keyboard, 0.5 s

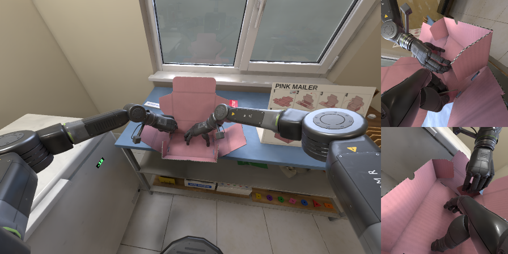R 32 528 431, -1 100 1, -99 -1 15, 88, tips 15 -5 124, 21 97 126, 4 100 124, -13 99 122, -28 99 105. L -109 492 481, 5 88 48, -100 0 10, 0, tips 13 -39 123, 20 -51 125, 2 -51 124, -12 -51 121, -28 -50 109. Base. Head 6 38. Camera 544, -1 69 72, 100 1 0

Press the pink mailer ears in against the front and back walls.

R> r1 s1 x1 L> f14 s6 i9 l1 thumb 0 -1 0 ring -1 -1 0
